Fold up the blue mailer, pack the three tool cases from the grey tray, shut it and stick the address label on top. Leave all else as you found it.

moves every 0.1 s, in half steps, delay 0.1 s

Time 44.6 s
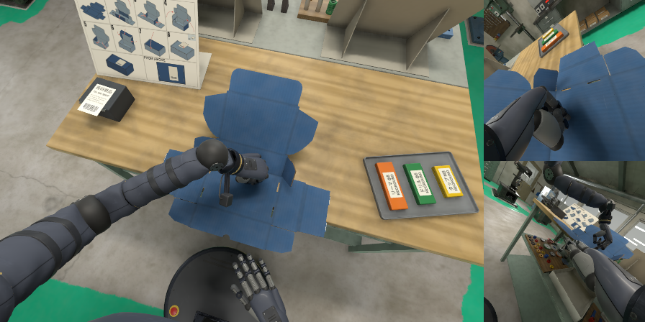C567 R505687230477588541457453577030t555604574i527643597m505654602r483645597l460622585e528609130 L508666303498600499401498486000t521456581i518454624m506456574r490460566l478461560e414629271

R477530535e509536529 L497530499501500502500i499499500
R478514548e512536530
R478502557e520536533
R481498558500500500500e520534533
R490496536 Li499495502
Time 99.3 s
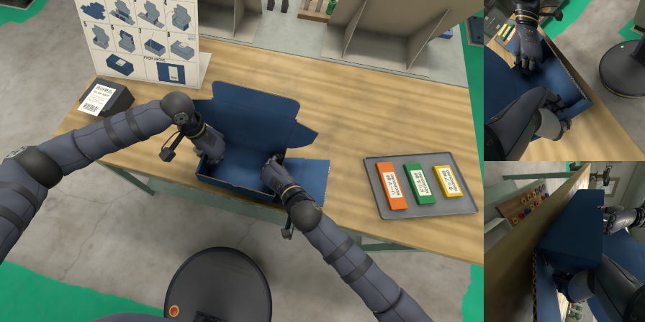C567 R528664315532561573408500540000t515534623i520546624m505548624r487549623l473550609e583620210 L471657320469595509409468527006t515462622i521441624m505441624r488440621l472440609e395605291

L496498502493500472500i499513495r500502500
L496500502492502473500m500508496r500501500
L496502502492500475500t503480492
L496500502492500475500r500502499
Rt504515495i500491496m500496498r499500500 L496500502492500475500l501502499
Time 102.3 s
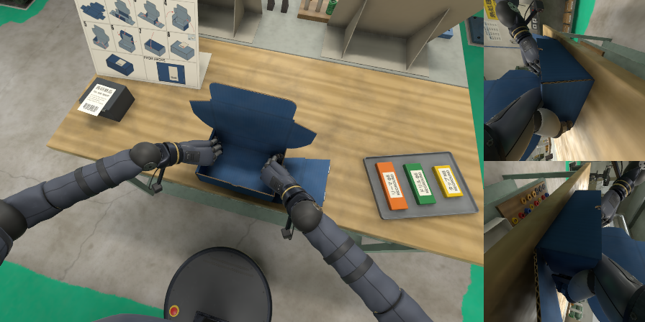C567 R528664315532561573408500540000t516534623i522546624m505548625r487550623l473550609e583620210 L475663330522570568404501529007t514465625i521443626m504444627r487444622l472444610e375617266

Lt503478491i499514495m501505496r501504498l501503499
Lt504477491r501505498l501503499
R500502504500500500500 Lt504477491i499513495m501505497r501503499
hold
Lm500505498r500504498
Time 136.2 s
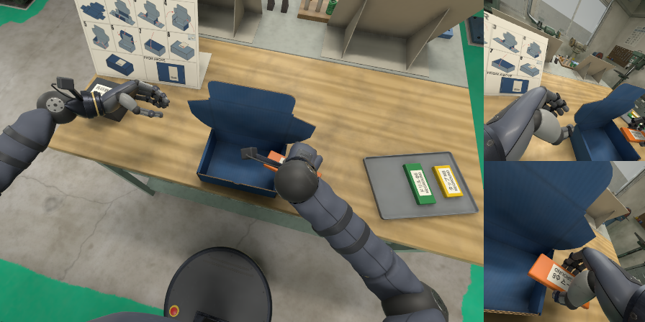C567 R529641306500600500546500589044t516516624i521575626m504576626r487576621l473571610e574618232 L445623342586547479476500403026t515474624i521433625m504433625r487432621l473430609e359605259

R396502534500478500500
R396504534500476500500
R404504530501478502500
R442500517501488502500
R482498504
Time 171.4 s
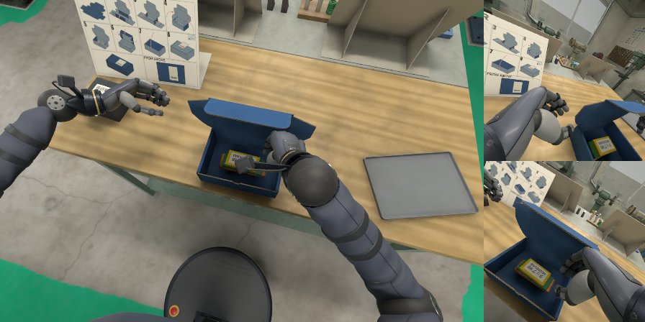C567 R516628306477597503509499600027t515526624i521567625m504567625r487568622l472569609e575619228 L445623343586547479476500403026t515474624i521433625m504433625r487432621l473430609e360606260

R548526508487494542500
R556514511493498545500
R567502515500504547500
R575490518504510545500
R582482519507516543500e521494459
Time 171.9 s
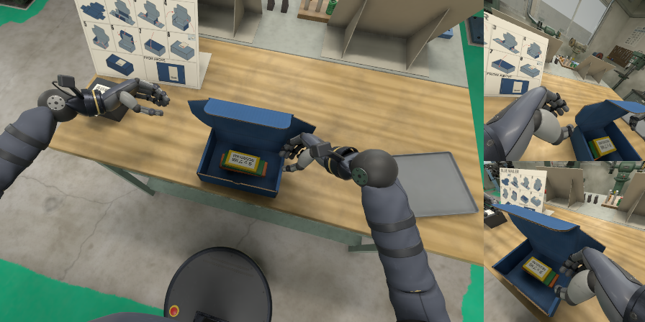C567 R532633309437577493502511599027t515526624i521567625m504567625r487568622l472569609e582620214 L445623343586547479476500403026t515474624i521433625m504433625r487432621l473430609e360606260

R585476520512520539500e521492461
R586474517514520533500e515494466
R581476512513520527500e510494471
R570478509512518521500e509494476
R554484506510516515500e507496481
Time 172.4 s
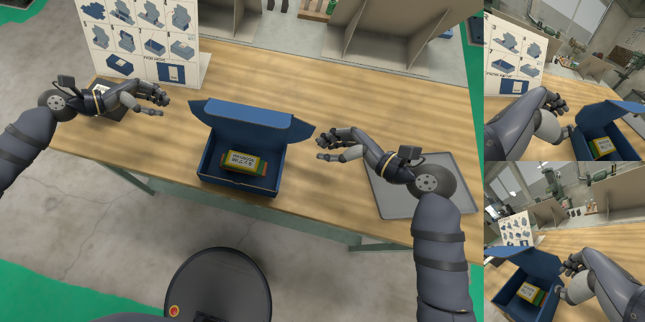C567 R552626314417555512516503599027t515526624i521567625m504567625r487568622l472569609e586618206 L445623343586547479476500403026t515474624i521433625m504433625r487432621l473430609e360606260

R535490503505510511500e506498488
R516496501503504505500
hold
hold
hold
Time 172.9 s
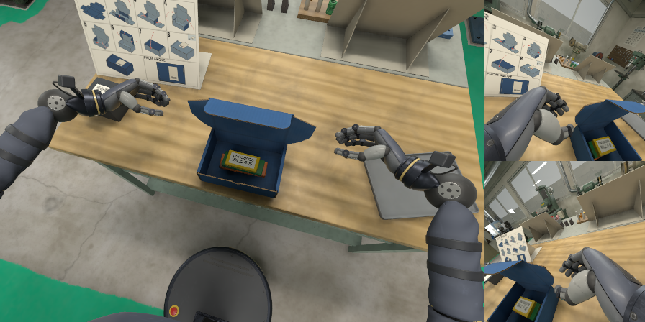C567 R561623315414547521524500597027t515526624i521567625m504567625r487568622l472569609e587618203 L445623343586547479476500403026t515474624i521433625m504433625r487432621l473430609e360606260

hold
R478508528 L531510514
R454516553 L563518525
R446516550499502498500 L571516519500498500500
R447508532 L562508504
R446500517500504500500 L555500489500496500500
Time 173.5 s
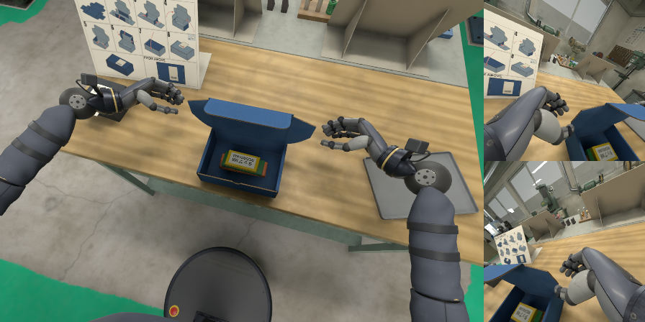C567 R551626324415547521524500597027t515526624i521567625m504567625r487568622l472569609e582620212 L458627347586547479477500403026t515474624i521433625m504433625r487432621l473430609e368610266

R451496510 L547496487500494500500
R471498505 L527498492
R493502503500502500500 L509502500
hold
Rt500504500i500496500m500497500r500495500l500495500 Lt500496500i500503500m500504500r500504500l500504500
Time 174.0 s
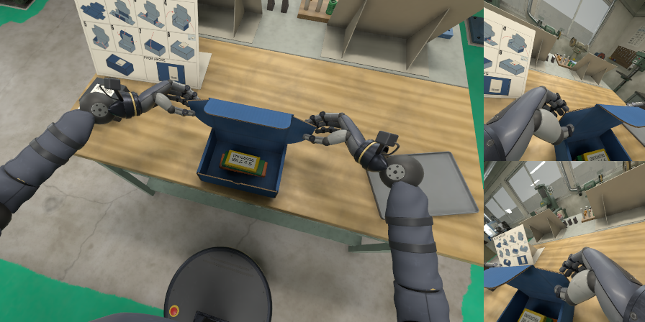C567 R543626327415547523526500596027t515526624i521567625m504567625r487568622l472569609e580622213 L466626345586547481479500402026t515474624i521433625m504433625r487432621l473430609e370611267

R499498498t500505500i500495500m500496500l500494500 Li500504500m500505500r500505500l500505500
R499498498i500495500m500496500r500495500l500494500 L499498498t500496500i500504500m500505500r500505500l500505500
Rt500504500i500495500m500496500r500494500l500494500 Lt500496500i500504500m500505500r500505500l500505500
Rt499504500i500495500m500496500r500495500l500494500 Li500504500m500505500r500505500l500506500
Rt499504500i500495500m500496500r500494500l500494500 Lt500497500i500504500m500505500r500505500l500505500
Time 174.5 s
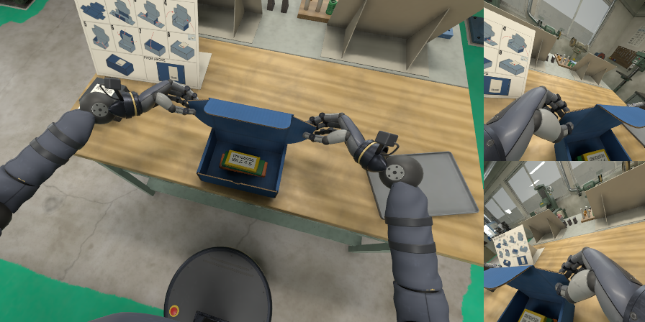C567 R543626326415547523526500596017t516531624i521562626m504562625r487562622l472562610e580622213 L466626345586547482479500402017t515469624i521437625m504438625r487438622l473436609e370611267

Rt500504500i500494500m500496500r500494500l500494500 Lt500497500i500505500m500505500r500505500l500506500
Rt500504500i500494500m500496500r500494500l500495500 Lt500497500i500505500m500505500r500505500l500506500
Rt500504500i500494500m500496500r500495500 Lt500497500i500505500m500505500r500505500l500506500
Rt500504500i500495499m500496500 Lt500496500i500505500m500505500r500505500
Rt500501500m500495500r500499499 Lt500496500i500505500
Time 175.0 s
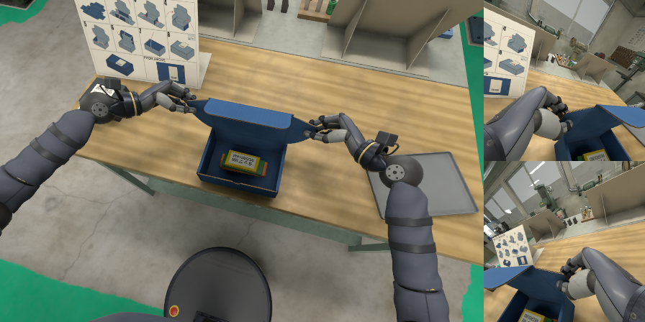C567 R543626326415547523526500596003t515537624i521553626m504556625r487553622l472554610e580622213 L466626345586547482479500402005t515465624i521444625m504446626r487446622l473445610e370611267

Rt500500499m500495500 Lt500498501m500501500
Rt501512496i499494498m500499499r500498499l500496500 Lt501491497i500504498m500503498r501502499l500504500
Rt502522492i499489496m501498498r501497499 Lt502480492i499509496m501506497r501503499
Rt504530487i498485494m501496497r501497499 Lt503472486i499512493m501508495r501504498
Rt503527488i498484493m501494497r501496498 Lt503474488i499513494
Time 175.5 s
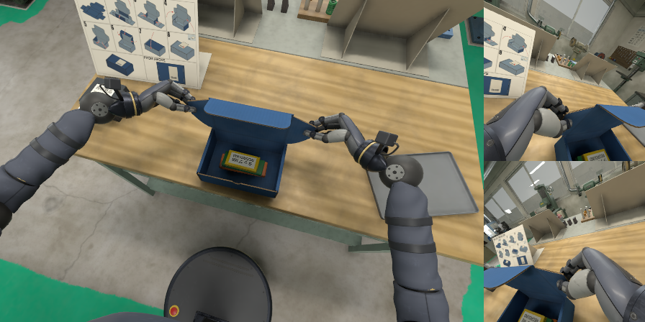C567 R543626327415547523526500596000t515539624i521552626m504553625r487552622l472550610e580622213 L466626345586547481479500402000t515462624i521449625m504448625r488449622l473451610e370611267

Ri499482492 Lt503474488i499515493m501510495
hold
Li499515494m500509496
hold
hold
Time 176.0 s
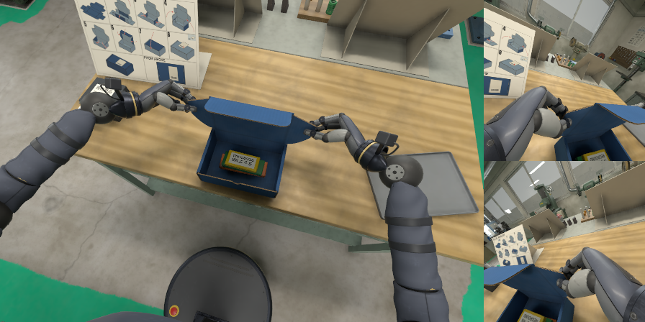C567 R543626327415547523527500596000t516540624i523552626m505552625r488552621l472550610e580622213 L466626345586547482479500402000t516461624i521449625m505449625r488449621l473451610e370611267

L499498498
R497496499
L499498498
hold
hold
R494500487500516500500 L497500488500484500500
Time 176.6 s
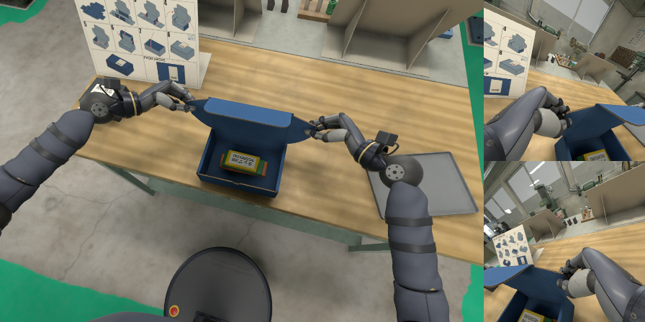C567 R543626327415547523526500596000t516539624i524551626m505552625r488552621l472550610e580622213 L466626345586547482479500402000t516462624i524449625m503449625r488449621l473451610e369611267

R492500477500532500500 L497502475500468500500e477502465
R488498470500536500500 L499498465500466500500e496530449
R484498472500536500500 L502498468500466500500
R483498477500536500500 L508500474500464500500
R478500482501536502500 L510500475499462498500
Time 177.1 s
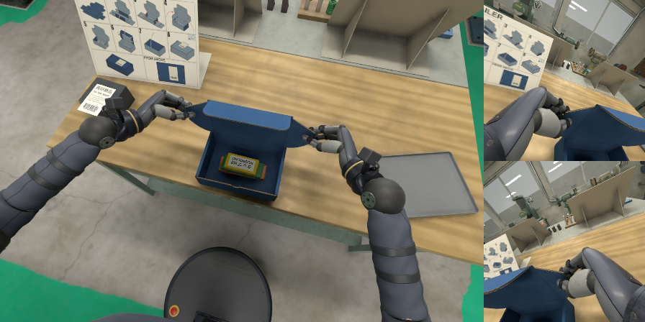C567 R542626322426548547553500585000t516540624i524551626m505552625r488553622l472549610e576627203 L465626340588547507507501400000t516461624i524450625m503449625r488449622l473451610e368617257

R474500483501536502500 L512500474499462498500
R472498482501536502500 L516500473500462500500
R470500483501538502500 L518500474500464500500i496515493
R469500486500538500500i496481491e400528490 L519500475499464498500
R468500489500536500500e427514495 L523502478499464498500e606536443
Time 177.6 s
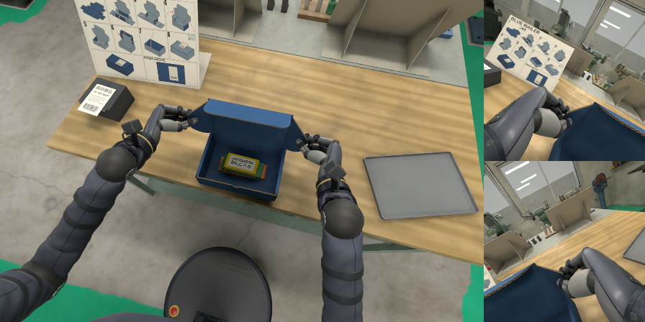C567 R537626318447547570579500561000t516540624i524552626m505552624r488551621l472549610e549640197 L466626335580547537542501409000t516461624i523449626m503450625r488450621l473451610e390636238

R472500491501532502500t501520492i497485493m500497498e441510497 L524502480500466500500t502480492i497512494m501506497r500501500e581522461
R477502493501514502500t501507498i501494498m500499500r500499500e483502497 L521502483500486500500t500493498i499504498m500502499e531508485
R481502493500494500500t501499500i504500500m500501500r500501500l500501500e529496495 L516502488499506498500t500501500i501500500m500499500r500499500l500499500e490498502
R484502494498486501500t501498500i502501500m500502500r500503500l500503500e542494495 L515502489499514498500t500502500i501498500m500497500r500497500l500497500
R485502496498484501500t500500499i501499500m500501500r500502500l500501500e538494495 L513502490500516500500t500500499i500501500m500499500r500498500l500499500
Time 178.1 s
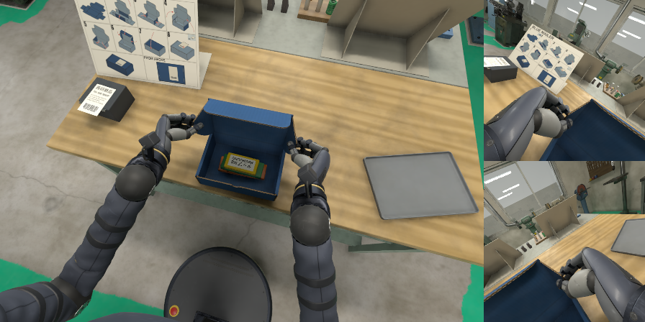C567 R532626316457547577587500549001t517538624i522555627m505553624r488550620l472550610e541641195 L470626331574546549555500417001t517463624i523446626m503449625r488451621l473451609e404641229

R487500495500482500500t500500499i501499499m500501500r500502500l500502500 L512502488498518501500t499500499i500500499m500498500r500497500l500498500
R487500495500482500500t500497499i501501498m500504500r500505500l500504500 L511502490498520501500t499503499i500497499m500495500r500494500l500495500
R487502495500476500500t499489499i500511497m500512500r500513501l500514500 L510502493500524500500t499511500i500490499m500490500r500490500l500482500
R488500497500468500500t498495500i499505498m500505501r500507501l500509500 L507500492500530500500t498505500i499495498m500493500r500492501l498490500
R491500495500466500500t498489500i499509497m500510501r500512501l500515500 L506500493500534500500t499511500i498489498m500488500r500491501l499487500
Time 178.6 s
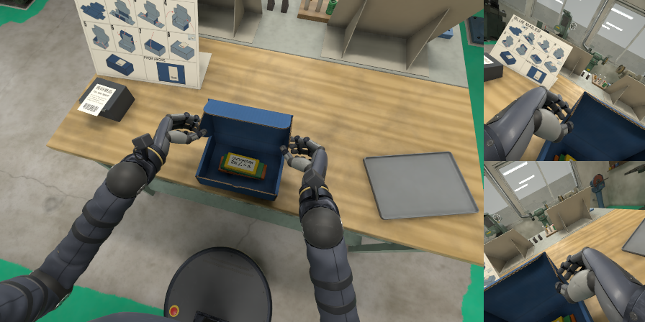C567 R529626314443547568577500564018t517530624i524566626m504561624r488560621l472560610e552639194 L472626328582546534539500408017t516471624i524437626m503441625r488442621l473439610e394638233

R494502496500468500500t499496501i498505498l501507500 L506502493500534500500t500502500i497494498m500493500r500493501l500494500
R496502495500468500500t500494500i498508498m500510500r500510500l501509500 L504502494500532500500t500506500i497490498m501490500r500491500l501491500
R496500497500468500500i497505499l500506499 L503500496500532500500t500502500i497493499r500492500l501493500
R497500499500468500500t500495500i498506500m500507500r500506500l499508499 L503500496498534501500t500505500i498492500m500493500r500491500l500493500
R497502499500470500500 L500502500498530501500i499495501
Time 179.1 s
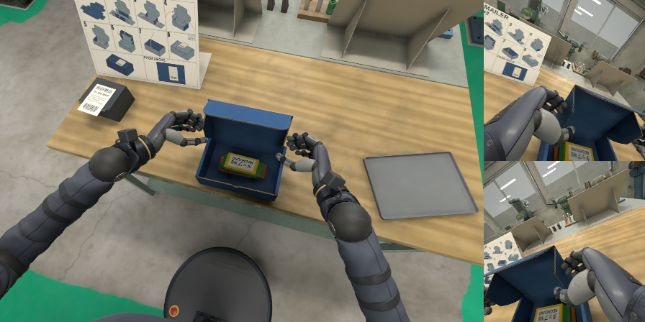C567 R527626312426547547554500584037t515522624i520577623m504572625r488572622l473573609e574628195 L473626325588546508508501400037t515478624i519423623m504429625r488429622l473426610e375626245

R500502500498482501500i499501501 L498502501500518500500i499498501
Ri500499501 Li499500501
R499500498500498500500i500498502 Li500502501
Ri500497501 Li501503501
R498500501i501496501 Li502504501
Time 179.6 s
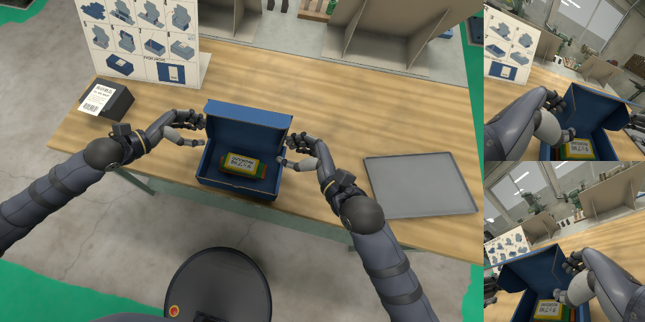C567 R527626311421547539544500590043t515519624i519579625m504575625r488575622l472577609e584621198 L473626324588547498497501400044t515481624i518420625m504425625r488424622l472423610e367617252

Ri501496501 Li502505501
Ri501496501 Li502505501
Ri501496500
Ri502496500 Li502504500
Li502504500
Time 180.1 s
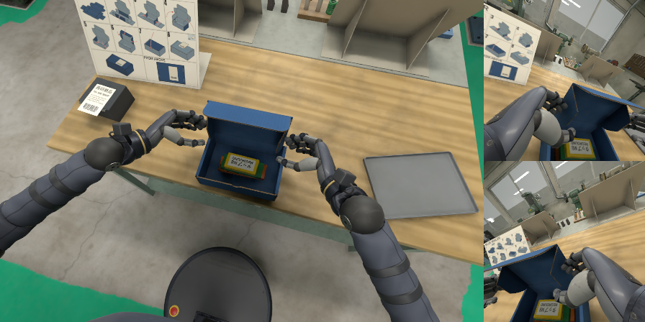C567 R527626312421547539544500590042t515519624i520575626m504575625r488575622l472577609e584621198 L473626325588547498497500400042t515481624i520424626m504425625r488424622l472423610e367617252

hold
Li502503499
Ri501499499
R500498500500498500500 L502498499500502500500
R511498499500486500500 L491496504500514500500
R527496501500474500500i501500500 L477494511500526500500i500500501e442398561
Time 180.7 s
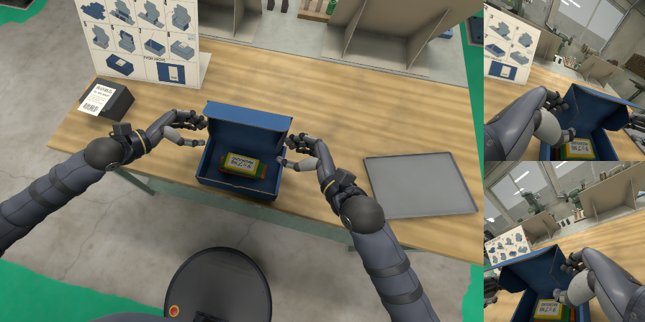C567 R527626311420547537542500591041t515519624i521573625m504575625r488575622l472577609e587617199 L473626324588547496495500400040t515481624i522427625m504425625r488424622l472423610e364613255

R537496504500474500500i501501500 L469496519500528500500e444378569
R535496508500478500500e535452519 L469498524500522500500i500499500
R528494507500480500500i500502501e511484515 L475496521500518500500i500498500
R522494505500480500500 L482494518500518500500
R525494515500474500500i499501500 L485494525500526500500i499499500e524532509
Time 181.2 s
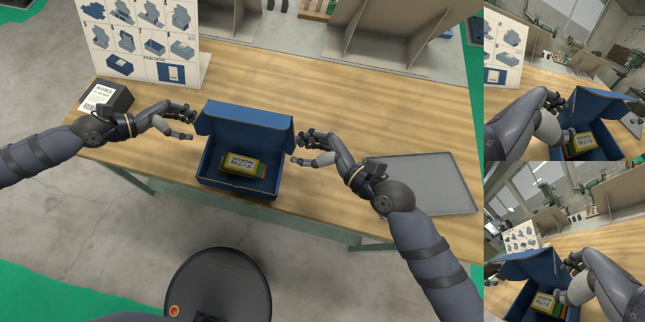C567 R536625312414548518521500598041t515519624i522575625m504575625r488575622l472577609e596606203 L465625329585547477474500404041t515481624i522426625m504425625r488424622l472423610e357594267

R528492531500466500500 L489492538500534500500e543548521
R522492543500466500500 L498490547500534500500
R513492547500470500500 L509492547500530500500
R497494539500478500500 L523494534500520500500
R478496533500488500500 L535496519500510500500
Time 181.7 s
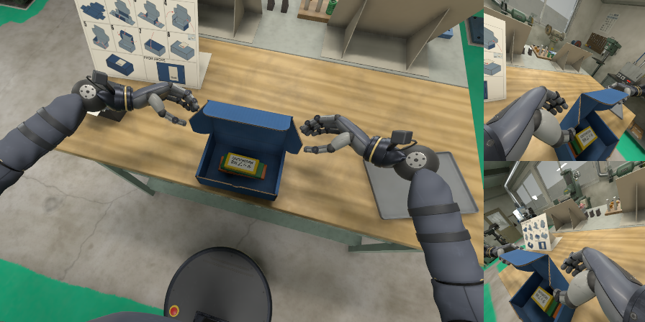C567 R541623321412547493492500600042t515519624i521575625m504575625r488575622l472577609e590608222 L465623339575547454448500415041t515481624i521426625m504425625r488424622l472423610e371603276

R464496522 L541498503500504500500
R458498513 L543498493
R458500505 L540498486
R461500497 L533500480
R470502483512500497500 L518502474512500497500
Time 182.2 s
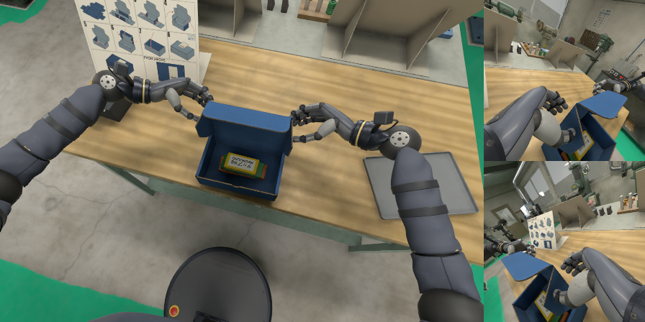C567 R532622325412547490489500599042t514518624i521575625m504575625r488575622l472577609e586609227 L475623339574546451445500417042t515482624i521426625m504425625r488424622l472423610e376605280

R482504471526500494500t501501500 L503504465526500494500t501499501
R489506463534502493500 L493506461532500493500t501498501
R491508462534502493500 L491508462534500493500
R492512464534500493500 L493512466535500490500
R491516467534500493500 L493516468533500491500
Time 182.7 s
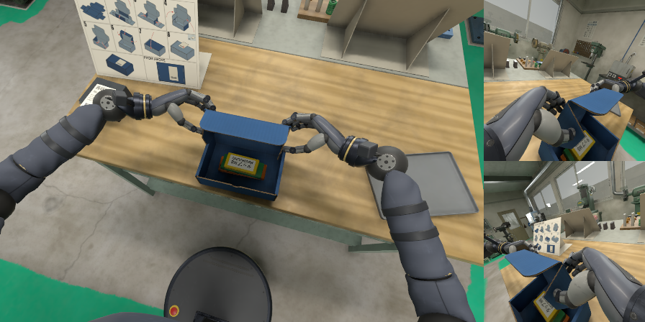C567 R527624318415553502489478597041t515519624i521575625m504575625r488575622l472577609e587615217 L476624330576553463445522419041t515481625i521425625m504425625r488424622l472423610e371609272

R492518469534500493500e487524453 L495518467533500491500e492528451
R492520469534498493500i500499500 L495520467533500491500t501500499
R492522469534498493500 L495522467533500491500
R491524471534500493500i500498500 L494526469534500493500
R492526473534500493500 L495528471534500493500
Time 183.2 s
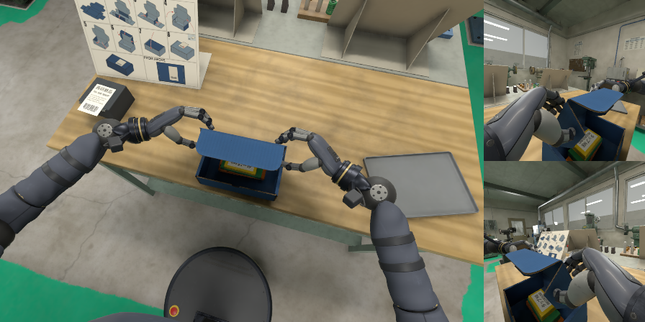C567 R525629310420556520485449584042t515519624i521576625m504575625r488575622l472577609e582622204 L474629323581555481449552431041t515481624i521424625m504425625r488424622l472423610e370618257

R492528475534500493500 L496528473533502491500
R493530477534500493500i499498500 L497530475533502491500
R494532478534500493500 L496532478533500491500i500502499
R496524486524500495500i499497500 L498522486523500493500
L499510494i500503500
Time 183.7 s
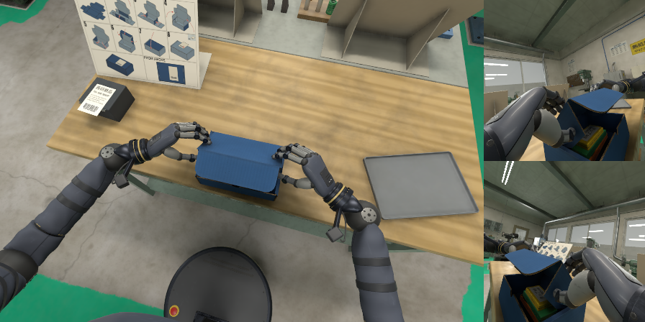C567 R524636304424552539481425563042t515519624i521575625m504575625r488575622l472577609e567632193 L472636316585552499454575453042t515481624i521424625m504425625r488424622l472423610e379630240

Li500501500l500499500
Ri500498500 L502502499500500500500t501496500i500502500r500505500l500504499
Ri501498500 Lt501494500m500501500
hold
Li500503500r500502500l500502500
